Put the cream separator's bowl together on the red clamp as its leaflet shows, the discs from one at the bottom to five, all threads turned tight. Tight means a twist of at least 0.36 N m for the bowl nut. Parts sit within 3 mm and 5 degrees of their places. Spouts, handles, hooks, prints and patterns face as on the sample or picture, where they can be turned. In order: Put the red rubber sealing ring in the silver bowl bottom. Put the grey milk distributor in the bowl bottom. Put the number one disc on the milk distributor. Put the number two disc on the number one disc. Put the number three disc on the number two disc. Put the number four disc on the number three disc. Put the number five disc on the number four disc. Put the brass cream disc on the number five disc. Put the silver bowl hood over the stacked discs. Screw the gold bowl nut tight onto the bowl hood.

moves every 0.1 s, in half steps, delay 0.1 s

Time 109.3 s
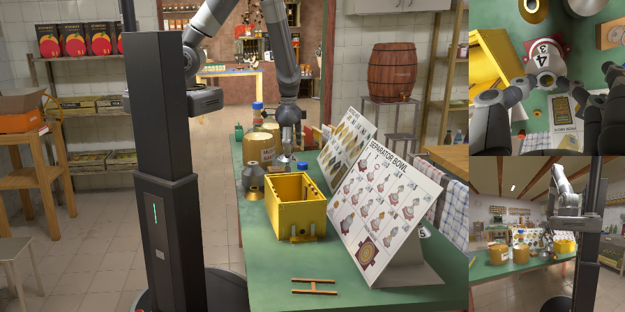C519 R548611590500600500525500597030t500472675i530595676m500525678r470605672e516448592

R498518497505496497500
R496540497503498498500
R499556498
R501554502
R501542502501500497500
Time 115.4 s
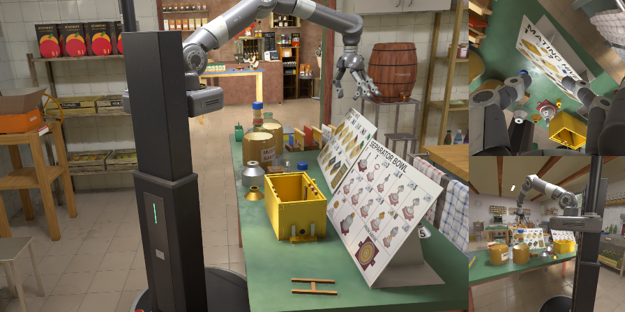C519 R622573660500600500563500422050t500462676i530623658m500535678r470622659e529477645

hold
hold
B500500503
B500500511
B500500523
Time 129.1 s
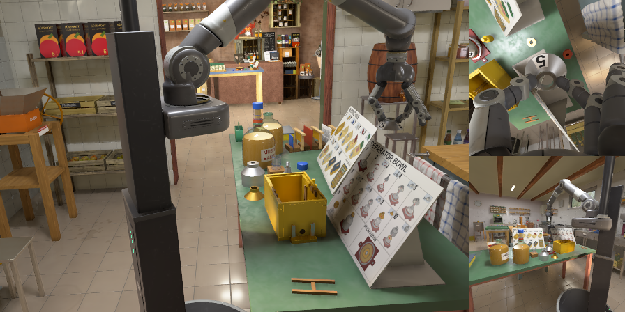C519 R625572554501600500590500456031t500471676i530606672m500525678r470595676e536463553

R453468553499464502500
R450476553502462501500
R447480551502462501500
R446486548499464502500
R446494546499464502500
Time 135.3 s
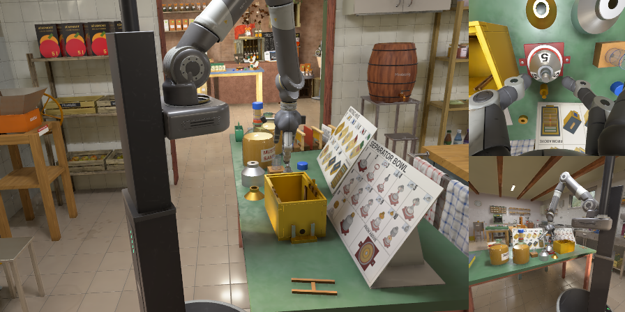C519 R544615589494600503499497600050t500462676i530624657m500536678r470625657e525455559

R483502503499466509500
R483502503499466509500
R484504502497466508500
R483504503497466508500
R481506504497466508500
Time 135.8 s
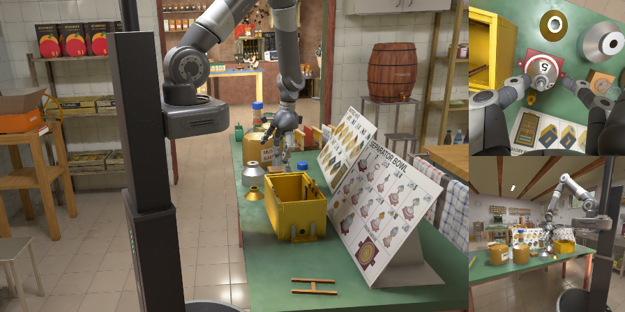C519 R540616590486599498466497594050t500462676i530625657m500536678r470625657e528457558

R481506504497466508500
R481506504494466508500
R479506503493464507500
R478508505494464506500
R478508505494466506500
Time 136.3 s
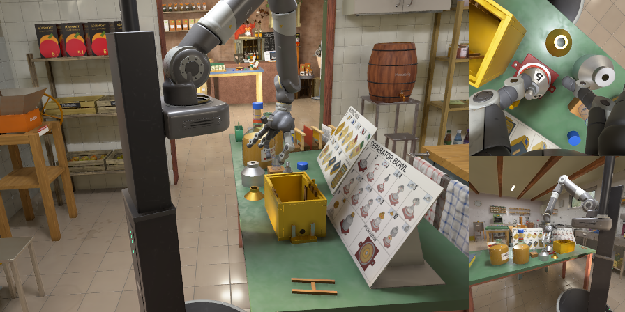C519 R534618591482597487436498577050t500462676i530625657m500536678r470625657e530460562

R479508503494466506500
R481508504494466506500
R478510505492466504500
R476510503492466504500
R478508505492466504500
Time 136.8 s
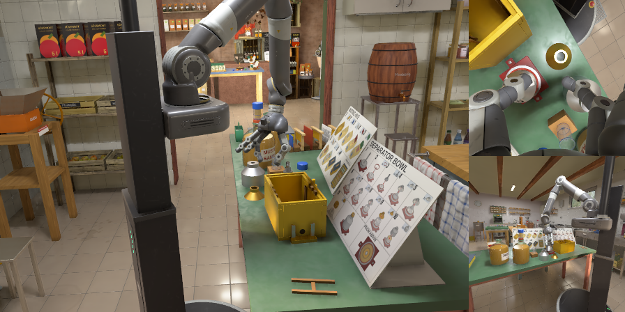C519 R528620592483595476416498554050t500462676i530625657m500536678r470625657e530463568

R478508505492466502500
R476510503492466502500
R476510503492466502500
R479510503492466502500
R479510503492466502500
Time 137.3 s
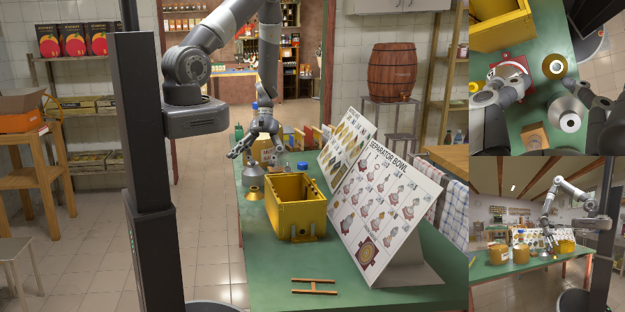C519 R522623592490593464403499523050t500462676i530625657m500536678r470625657e526467578

R477512502490466501500
R476512503491464499500
R478510505491464499500
R480510501491466499500
R481512500492466497500
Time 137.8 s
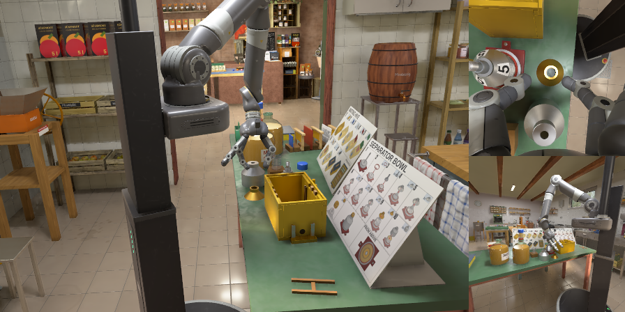C519 R516626593504589455401499489050t500462676i530625657m500536678r470625657e520470590

R481514500492466497500
R480514501492466497500
R481514500492464494500
R485516497492466494500
R488520497493468496500
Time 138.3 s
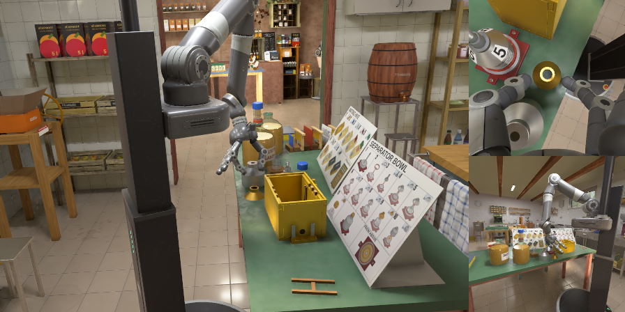C519 R512630593523585453410500457050t500462676i530625657m500536678r470625657e509475602

R494524494495476497500
R499524494497484498500
R501514496498492499500
R501504498
hold
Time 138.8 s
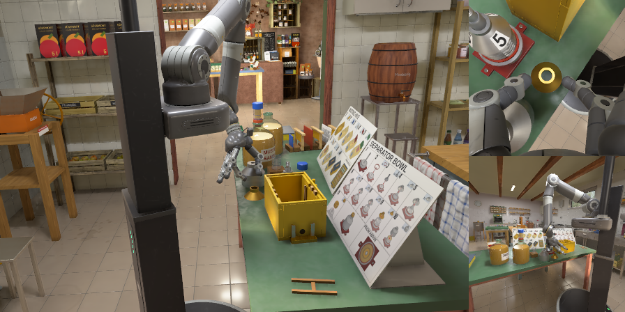C519 R511635592532583454418500442050t500462676i530625657m500536678r470625657e502480610

hold
R501516496
R504534491
R506542487500498500500
R508542488
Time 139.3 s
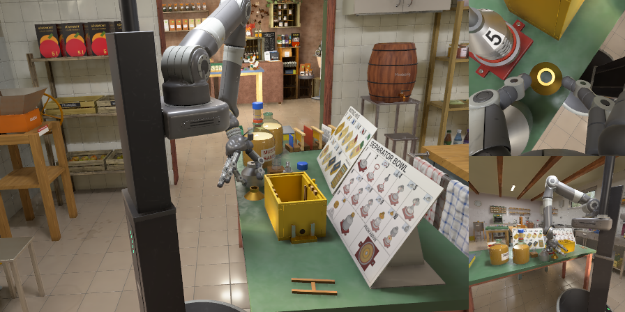C519 R512640590532583454418500442050t500462676i530625657m500536678r470625657e502484611

R507538490
R504530493
R503518495
hold
hold
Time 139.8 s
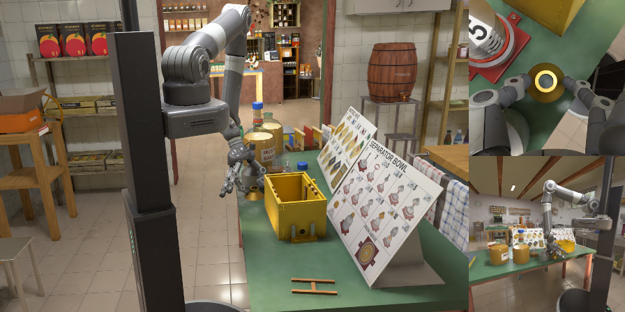C519 R513648588533583454419500442050t500462676i530625657m500536678r470625657e503493615

hold
R500498500
R502496501
hold
hold
hold
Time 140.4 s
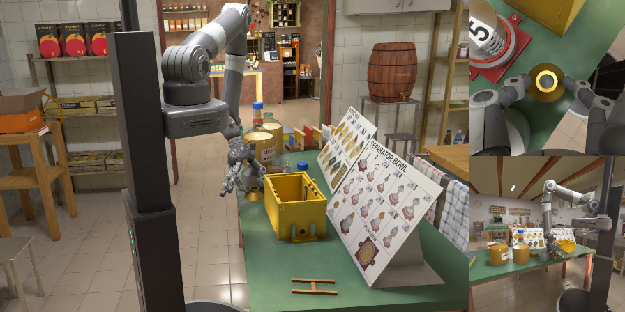C519 R513647589533583454419500442050t500462676i530625657m500536678r470625657e503492615

Rt500505500m500495500
hold
Rt500505500m500495500
Rt500505500m500495500
Rt500505500m500495500
Rt500505500m500495500
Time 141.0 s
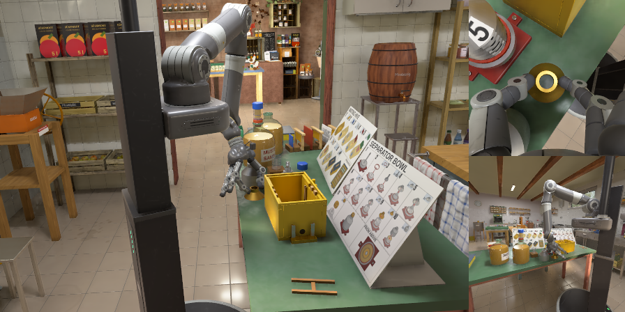C519 R513647588533583454419500442038t500468676i530625657m500529678r470625657e503492615

Rt500505500m500495500
Rt500501500m500499500
Rt500503499i500498502m500494498r500499501
Rt500506498i500493506m500489496r500495505
R500490500r500491508
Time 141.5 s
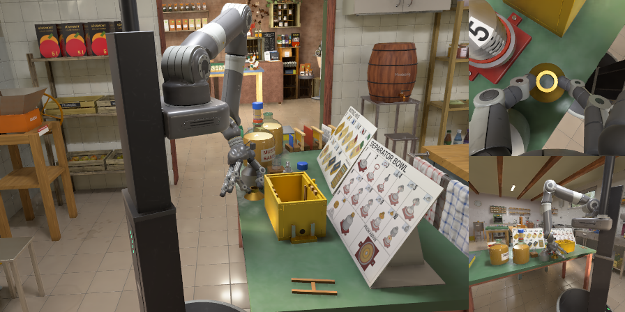C519 R513647588533583454419500442032t500471676i530624658m500526678r470624658e503492615

R500472500t500507498i500492506m500489497r500492507
R503448499502502501500i500492506r500492506
R510426499502504501500i500492506r500492506
R519414500500506500500i500492505r500494504
R528410502498508499500i500492505
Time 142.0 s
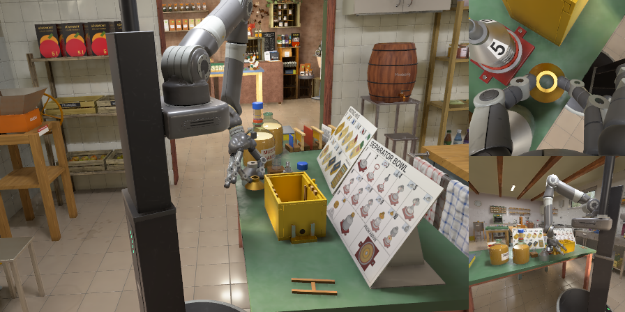C519 R515634589531583455418500443031t500472676i530611668m500526678r470609669e503481609

R538412501498510499500i500492505
R545414501500512500500i500492505r500497502
R557422501499516502500r500495503
R569436505497518501500
R578460506498522499500
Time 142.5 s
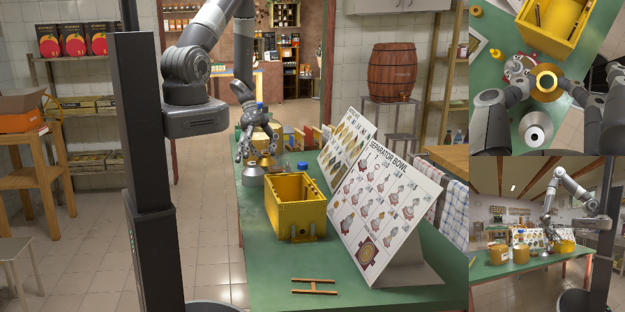C519 R527611589526583451411500453031t500472676i530600674m500526678r470605672e507461591

R585486506498524499500
R577508503498520499500r500498501
R554520502500514500500
R529520503501508498500
Rr500498501
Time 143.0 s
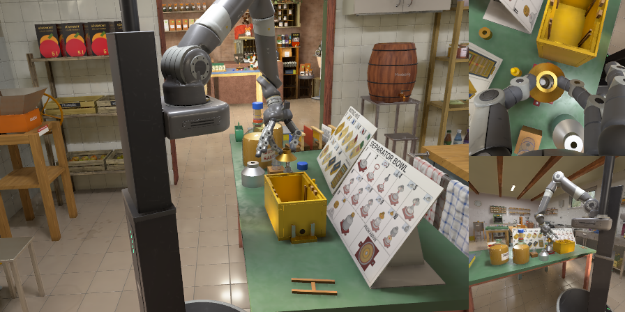C519 R546610590516583447405499470031t500472676i530600675m500526678r470602673e516463586

hold
hold
R501500498
Rr500498501
R500502500
R500518500499500502500
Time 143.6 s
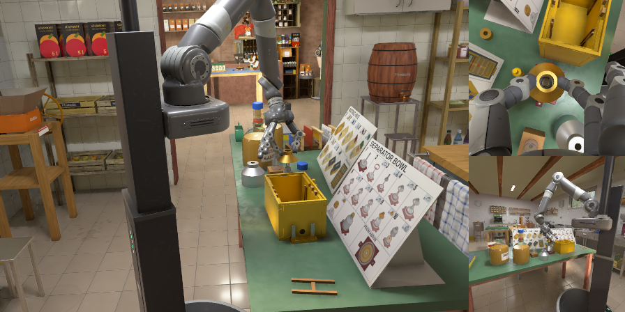C519 R546611590517583447404500470031t500472676i530600675m500526678r470600675e517465587

R502536501
R503550502
R502556501
R500546500
R499532502500500500500
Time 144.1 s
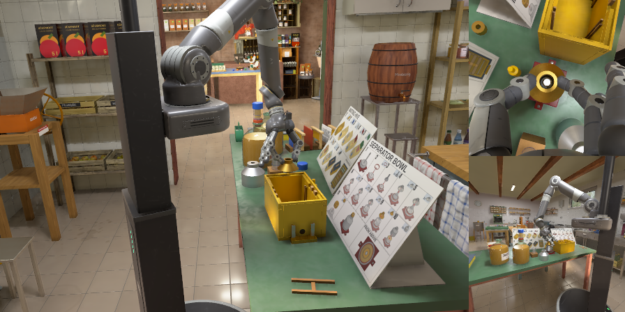C519 R547621590516583446404499471031t500472676i530600675m500526678r470599675e521473591

R498524499
R498520499
R500512500
hold
hold
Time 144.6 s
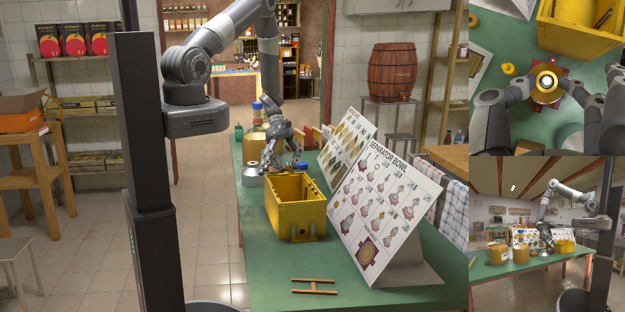C519 R547628590516583446404499471031t500472676i530600675m500526678r470599675e523478594

R500500500
hold
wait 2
R500500500
hold
hold
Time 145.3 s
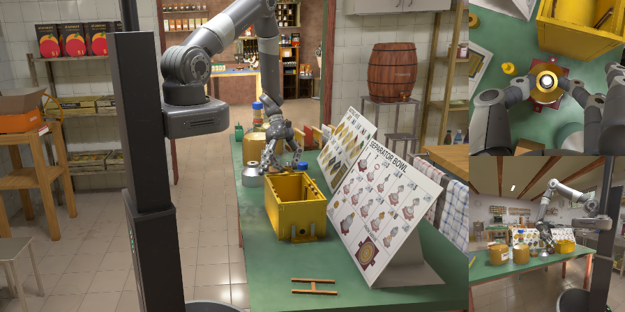C519 R546628591516583446404499471031t500472676i530600675m500526678r470599675e523478594

hold
Rm500490497r500499500
Rt500503499m500495499
Rt500499500m500501500r500501500
Rt500498500m500502500r500501500
Rt500497500m500503500
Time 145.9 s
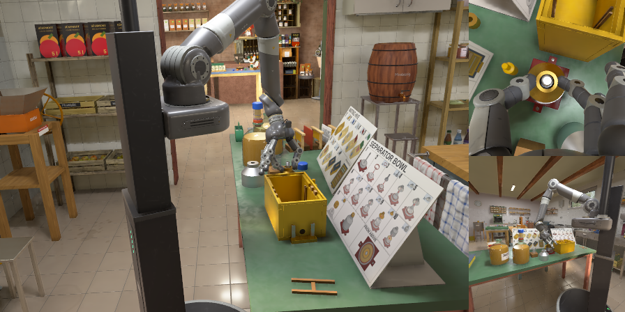C519 R546628591516583446404499471032t500471676i530600675m500526678r470599675e523478594

Rt500496500m500503500
Rt500491500i500508495m500508500r500508495
Rt500487500i500514491m500513500r500514491
Ri500519487r500515490
Ri500515489m500507500r500515489
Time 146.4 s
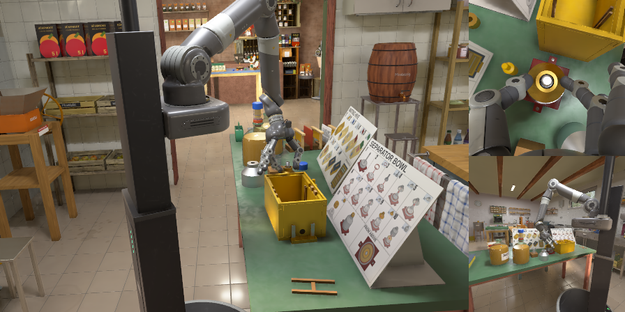C519 R546628591516583446404499471049t500463676i530606671m500535678r470606671e523478594

Rt500496500i500511491m500503500r500512490
Ri500507494r500509493
Rr500505496
R499490502
R497472508r500501499
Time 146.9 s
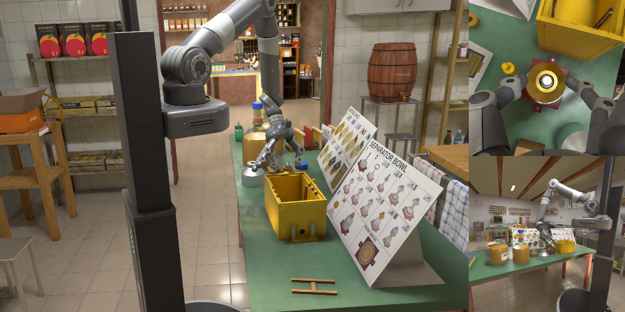C519 R546628591516583446404499471063t500456676i530624658m500542678r470624658e523478594

R492458516498498499500
R485452523498494499500
R469460532494484498500
R452470540491476496500
R441482545489470495500
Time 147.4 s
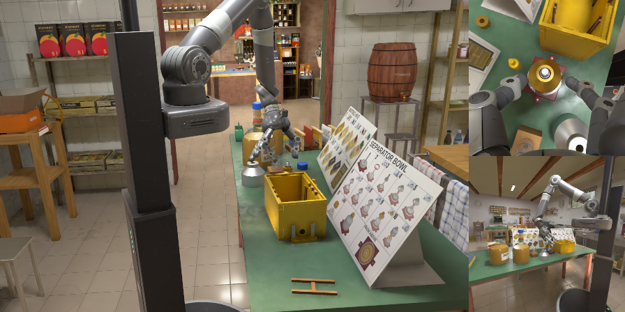C519 R541617597522581446407499462063t500455676i530624657m500542678r470625657e513471596

R439490546490468493500
R440496544490468493500
R441500542490468493500
R441502542490468493500
R440502540493468493500
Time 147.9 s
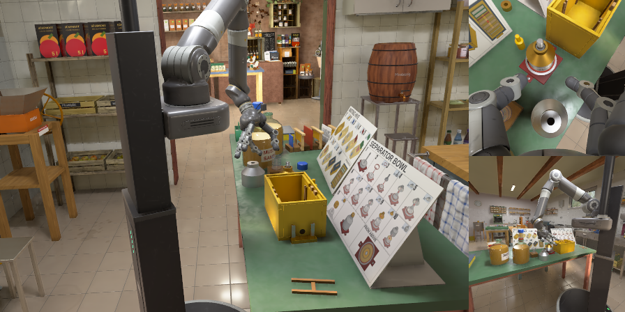C519 R527615608541575448421500438063t500455676i530624657m500542678r470625657e499472605

R443506539494468491500
R444508537494468491500
R448514535494470491500
R456520531494472491500
R470524523497478493500
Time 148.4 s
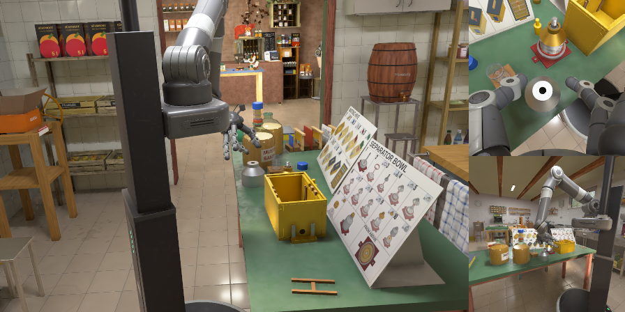C519 R512616619561568458444500417063t500455676i530624657m500542678r470625657e481477615

R488528511498486496500
R499524502
R500510500500498500500
hold
hold
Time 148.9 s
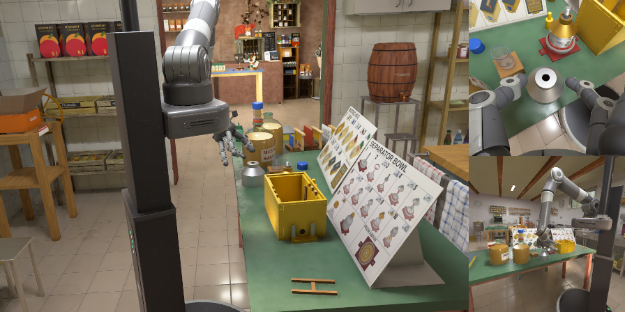C519 R508622623568564464454500411063t500455676i530624657m500542678r470625657e474484619

R503502499
R509516497
R514530493
R517538489
R517540489
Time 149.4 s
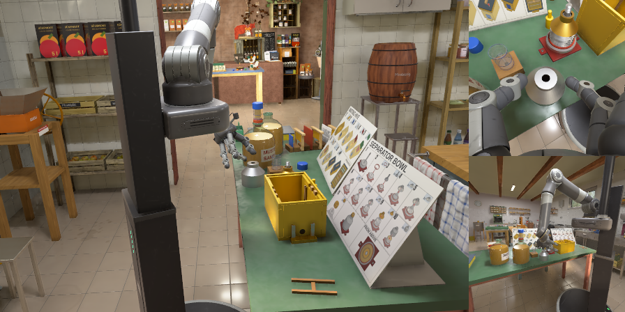C519 R509625622568564464454500411063t500455676i530624657m500542678r470625657e475487621

R515536491
R513530494
R507518497
hold
hold
